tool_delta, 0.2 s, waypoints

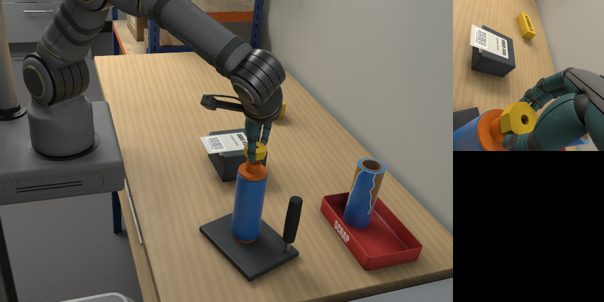R 93 482 770, 0 100 0, 33 0 94, 34, tips 13 15 104, 20 62 105, 6 61 105. Base. Camera 707, 4 54 84, 100 -8 0

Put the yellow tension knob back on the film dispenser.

R500500506500500500485t501515497i499493499m500492498 B500500500
